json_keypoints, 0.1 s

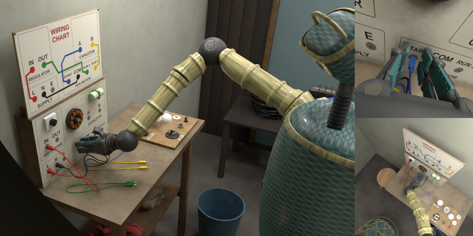R 949 50 84, 92 10 -38, 11 -99 1, 26. Camera 15 937 907, 43 -77 -48, -86 -51 5
{"arm": {"points": [838.2, 37.7, 128.9, 946.1, 72.6, 83.5, 951.2, 26.9, 84.0]}}

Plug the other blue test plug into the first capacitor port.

{"arm": {"points": [830.8, 37.6, 132.0, 938.8, 70.6, 85.2, 943.1, 24.8, 85.6]}}
